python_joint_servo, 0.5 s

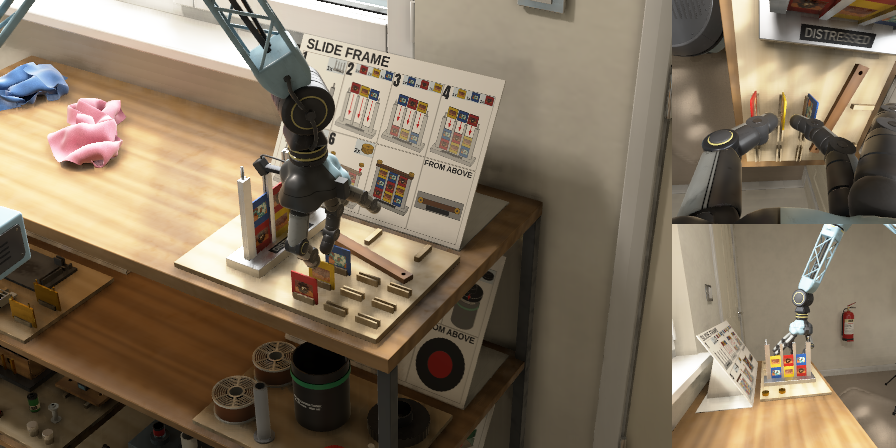R joints 46 37 3 116 3 24 -42, 513 -399 86, 9 0 -100, 99 -7 9, 15, tips 0 -20 176, 30 122 159, 0 18 178, -30 124 157. Torso joints 514. Camera -780 -1179 1075, 73 42 -53, 48 -88 -3
arm.servo_j([0.799, 0.638, 0.061, 2.021, 0.058, 0.416, -0.738])
arm.gripper.move(0.015)
arm.move_thumb(0.000, -0.020, 0.176)
arm.move_index(0.030, 0.122, 0.159)
arm.move_middle(0.000, 0.018, 0.178)
arm.move_ring(-0.030, 0.124, 0.157)
torso.move(0.514)

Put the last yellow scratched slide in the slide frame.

arm.servo_j([0.791, 0.681, 0.053, 2.022, 0.062, 0.362, -0.723])
arm.move_index(0.030, 0.125, 0.157)
